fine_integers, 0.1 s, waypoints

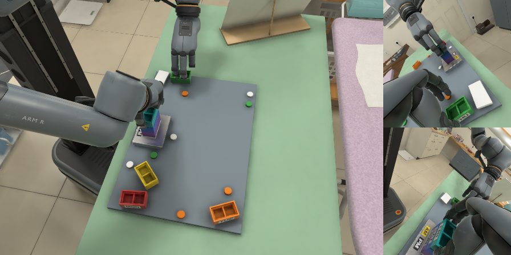R 473 -99 96, 2 0 -100, -34 94 0, 51, tips 18 14 124, 27 81 125, 6 82 124, -14 43 56. L 444 102 67, 1 0 -100, -43 90 0, 49, tips 17 -14 123, 27 -79 125, 6 -80 124, -13 -40 66. Base. Camera 800 -404 674, -30 46 -83, 86 52 -2
47287,-9946,9591,-5434,30768,15,5141,1765,1356,12351,2669,8126,12456,560,8168,12444,-1360,4318,5608,44425,10225,6748,-6968,30556,-1,4907,1683,-1396,12350,2651,-7947,12471,560,-7960,12449,-1311,-4027,6647,0,0,0

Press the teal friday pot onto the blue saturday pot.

47275,-10036,8129,-5346,30762,42,3706,2124,5352,11177,2472,5965,12070,560,6134,11926,-1353,4323,5647,44433,10240,6727,-7207,30558,-58,4939,1692,-1368,12349,2656,-7904,12492,560,-7888,12445,-1314,-4035,6647,-7,0,-3
